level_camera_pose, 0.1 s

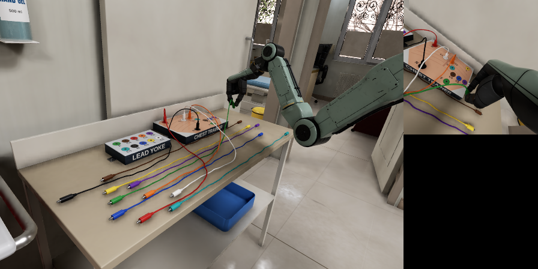R 172 286 1059, -3 100 0, -77 -2 64, 0, tips 17 43 149, 22 68 151, 8 55 75, -13 52 67. Base. Camera 424, 4 40 92, 100 -9 0
R543571515497600500423498564000t500500500i500500500m500500500r500500500 B500500500

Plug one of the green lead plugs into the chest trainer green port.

R536571514482596479423500564000t503518493i503482493r500499501
